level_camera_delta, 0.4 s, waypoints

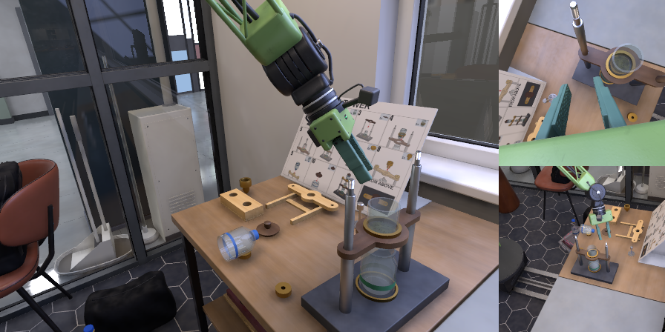R 196 241 517, 50 84 -20, -37 0 -93, 38. Base. Camera 445, -3 37 93, 100 8 0

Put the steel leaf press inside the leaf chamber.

R540594630501455499501
